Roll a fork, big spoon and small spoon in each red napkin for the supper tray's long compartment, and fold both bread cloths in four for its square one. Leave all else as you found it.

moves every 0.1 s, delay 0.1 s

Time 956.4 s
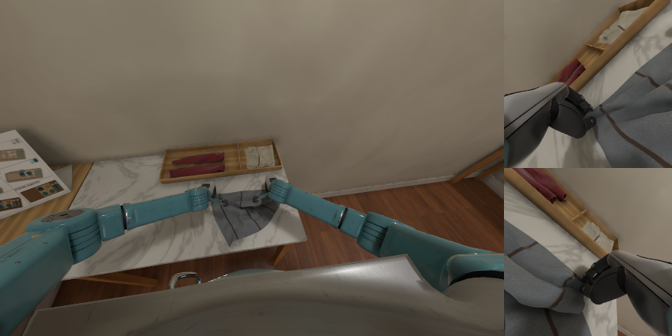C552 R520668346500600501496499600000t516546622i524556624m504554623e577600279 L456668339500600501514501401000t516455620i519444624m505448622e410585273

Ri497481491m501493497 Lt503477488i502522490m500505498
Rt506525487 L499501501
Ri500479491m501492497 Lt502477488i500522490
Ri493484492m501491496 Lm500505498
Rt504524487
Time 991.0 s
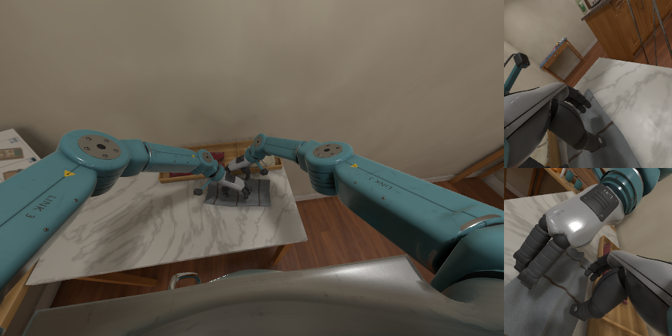C552 R485653356498600500400499504060t515509624i522585625m504584625e542570306 L484653333501600500400501504061t515491624i521415625m504415625e429556297

Re518500511 Le495500504
Re517501511 Le494500505
Re516502511 Le494499505
R500499500e515502511 L500499500e494500505
Re514502511 Le493500505
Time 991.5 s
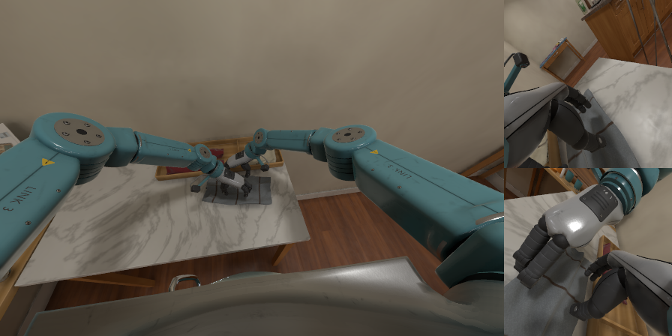C552 R485645354498600500400498504060t515509624i522585625m504584625e552563311 L484645332501600500400501504061t515491624i521415625m504415625e426548298

Re513502511 Le493501505
Re512502510 Le494501504
Re511502509 Le495501504
Re510503509 Le495501504
Re509503508 Le495502503
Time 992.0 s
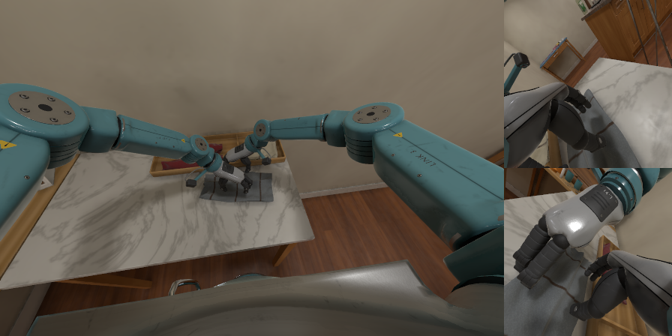C552 R485633352498600500400498504060t515509624i522585625m504584625e559552314 L485634330501600500400501504061t515491624i521415625m504415625e423537297

Re508503507 Le495502503
R500500500e507503507 Le496502502
Re507503507 Le496502502
Re507503507 Le496502502
Re506503506 Le496503501
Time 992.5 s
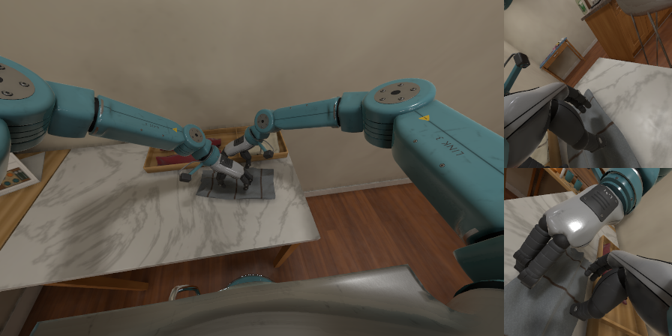C552 R486620348498600500400498504060t515509624i522585625m504584625e564541315 L485621326501600500400501504061t515491624i521415625m504415625e421525295

R500500500e505503504 L500500500e497503501
Re504503504 Le498502501
L500501500
Re503503503 L500502500e499503501
R500501500 Le500502501
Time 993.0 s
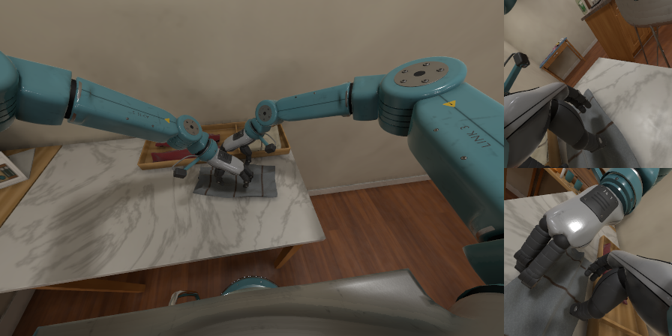C552 R486613346498600500400498504060t515509624i522585625m504584625e566535315 L485614324501600500400501504061t515491624i521415625m504415625e420519293

hold
hold
hold
hold
hold
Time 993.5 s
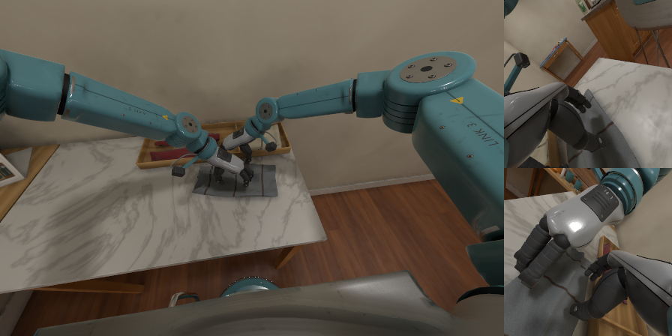C552 R486612345498600500400498504060t515509624i522585625m504584625e567534315 L485612323501600500400501504061t515491624i521415625m504415625e420517293

R500504500 L500504500
R500508501 L500508499
R500513501 L500512500
R500515502 L500514500e498515503
R500516501 L500515500e495517502
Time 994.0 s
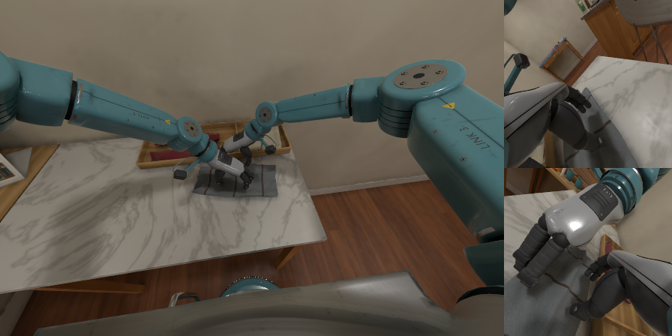C552 R486615345498600499400498504060t515509624i522585625m504584625e566536315 L485616323501600500400501504061t515491624i521415625m504415625e420519293

R499515501501500499500 L499515500
R499513501 L499513500
R500511500 L500511500
R500509500 L501509500
R500508500 L501507500
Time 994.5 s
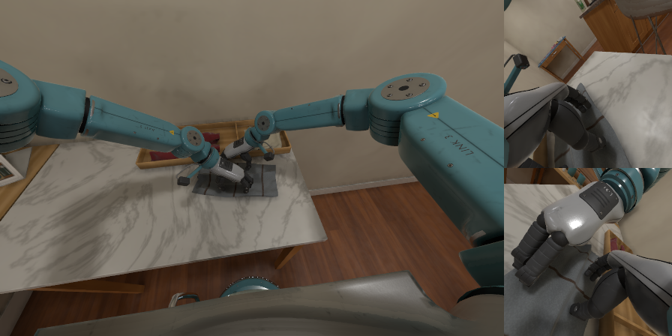C552 R486622346499600500400499504060t515509624i522585625m504584625e565541315 L485622323501600500400501504061t515491624i521415625m504415625e419526294

R500506500 L500506500
R500504500 L500504500
R500503500 L500503500
R500503500 L500503500
L500503499500500501500
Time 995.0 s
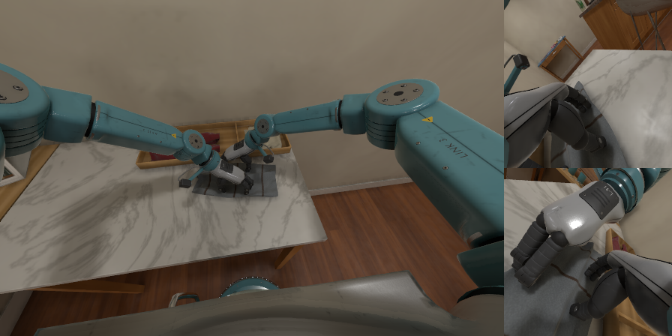C552 R486624346499600500400499504061t515509624i522585625m504584625e564543315 L485624323501600500400501504061t515491624i521415625m504415625e420528295

Rm500501501
Rt500500501
Rt500502500i500499500m500500501 L499502500
Rt500502500m500499500 Lt500494500i500504500m500502500
Rt500502500i500498500 Lt501488500i500508500m500504500
Rt500507500i499495500m500497500 Lt501483498i500511499m500506499
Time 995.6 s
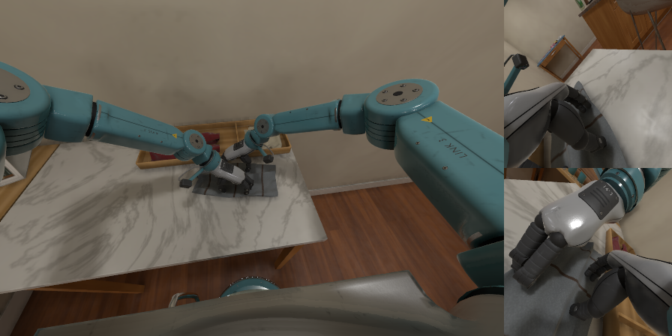C552 R486624346499600500400499504060t515509624i522584625m504584625e564543315 L485624323501600500400501504060t515491624i521416625m504416625e420528295

Rt500511500i499493500m500496500 Lt501487499m500506500
Rt500509500 Lt500493499m500505500
Ri500496500m500497500 Lt500499500i500503500m500504500
Rm500497500 Lt500503500i500499500m500501500
Lt500508501i500495501m500497501
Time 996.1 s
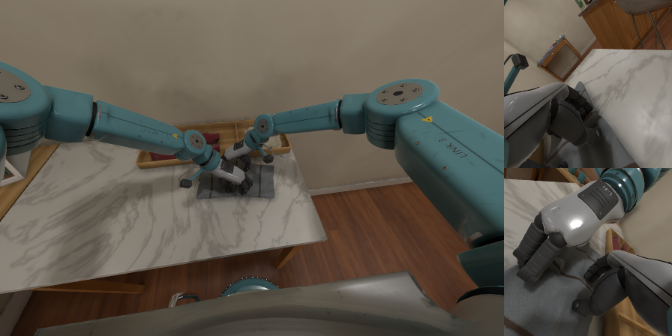C552 R486624346499600500400499504047t515516624i521577625m504579625e564543315 L485624323501600500400500504036t516476623i521427625m504424625e420528295

Rm500498500 Lt499511501i500492501m500495501
Rt500501500 Lt499510501i500493501m500495501
Lt500509500i500494500m500495500
Rm500499500 Lt500506500i500496500m500496500
Li500497500
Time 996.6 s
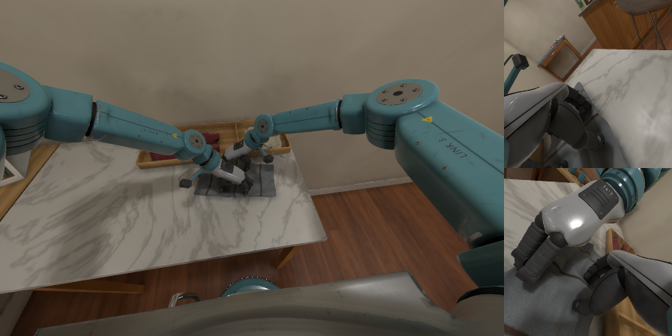C552 R486624346499600500400499504045t515517624i521576625m504577625e564543315 L485624323501600500400501504054t515488624i521419625m504419625e420528295

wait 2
Lt500498500i500502500m500502500
Rt500499500i500501500m500501500 Lt501493500i500504500
Rt500498500i500502500m500502500 Lt501481498i500511499m500506499
Ri500503500m500503500 Lt502471494i500518497m500509498
Rt500498500i500503500 Lt502475495i500516497m500509498
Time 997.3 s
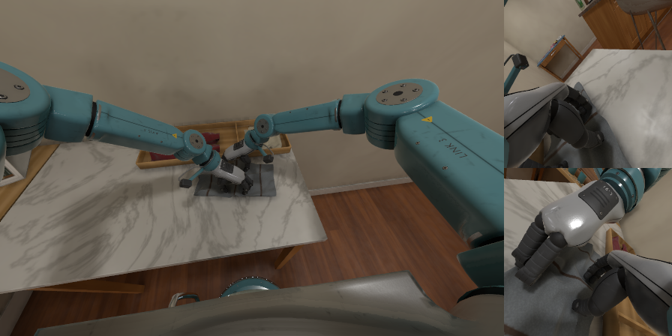C552 R486624346499600500400499504046t515516624i521577625m504578625e564543315 L485624323501600500400501504041t515479624i521424625m504422624e420528295

Rt500497500m500502500 Lt501489498i500509499m500507500
Lt499502502i500501501m500505501
Rm500501500 Lt499507503
Rt500500501i500498500m500499500
Rt501506500i500497500 Lt499507502i500496501m500499501
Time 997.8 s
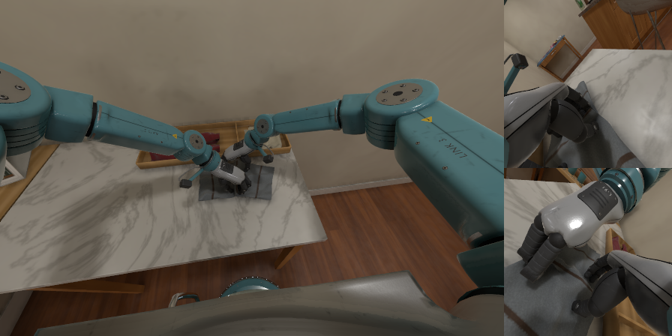C552 R486624346499600500400499504050t515515624i521579625m504580625e564543315 L485625323501600500400501504018t516466622i521435624m504431624e420528295

Rt501512499i500493500m500496500 Lt499512502i500491501m500494501
Rt501517497i500491499m500495499 Lt499515501i500488501m500491501
Rt501512498m500495499 Lt500514501i500489501m500491501
Rt500505500m500496500 Lt500512501i500492501m500493501
Rt500499501i500499500 Lt500508501i500494501
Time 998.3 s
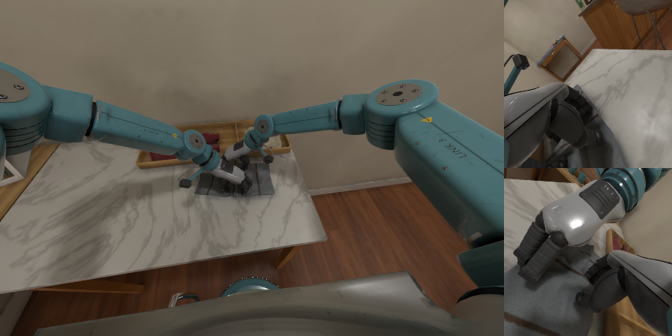C552 R486625346499600500400499504028t516530622i521570624m504574624e564543315 L485624323501600500400501504043t515482624i521424625m504423625e420528295

Rt500497501i500500501 Lt500506500
Rm500499501 Lm500498500
Rt499496501 Lt501502500i500499500
Rm500499500 Lt501493500i500503500m500501500
Rt500496501i500502500m500501500 Lt501480497i500511498m500506499
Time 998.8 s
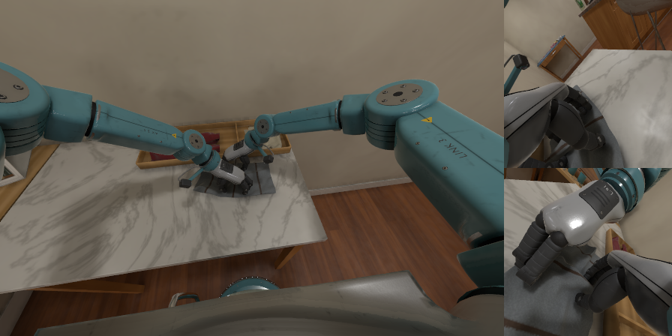C552 R486624346499600500400499504028t516527623i521570625m504572625e564543315 L485624323501600500400501504053t515488624i521420626m504420625e420528295

Rt500493501i500504500m500503500 L500503500500500500500t502468493i500519496m500511498
Rt500491501i500506500m500504500 Lt503467490i499521495m500513497
Rt500491500m500504500 Lt501483495i499513497
Rt500491500m500502500 Lt500500501i500503500m500505500
Lt499508504i500499501m500502501
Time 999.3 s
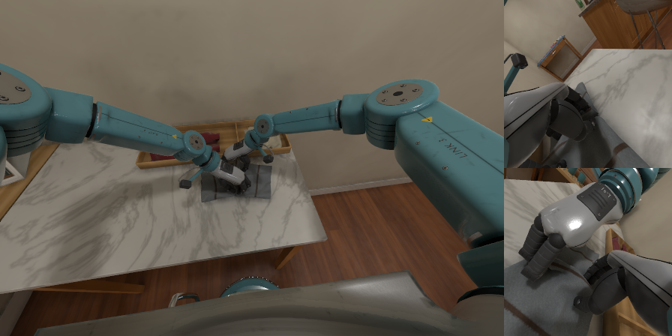C552 R486624346499600500400499504040t515521624i521575625m504576625e564543314 L485625323501600500400501504004t517456618i520440622m504434622e420528295

Rt500494501 Lt499508504i501498502m500501502
L500500500t499507503i500497502
Lt499505502
Li500498501
Rt500501500i500499500m500498500 Lt500503501
Rt500506500i500497500 Lt500505501i500496501m500498501
